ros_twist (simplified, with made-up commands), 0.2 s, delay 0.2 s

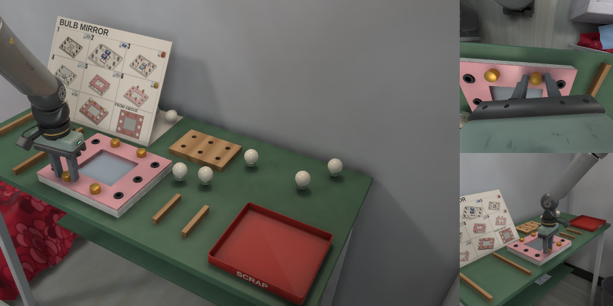R 448 186 46, 1 0 -100, -16 99 0, 35. Base. Camera -82 -535 702, 72 37 -58, 48 -88 3

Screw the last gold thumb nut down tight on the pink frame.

twist: {linear: {x: -0.001, y: 0.002, z: 0.000}, angular: {x: 0.00, y: -0.01, z: 2.22}}
gripper: {position: 0.035}
cmd_vel: {linear: {x: 0.000, y: 0.000}, angular: {z: 0.00}}
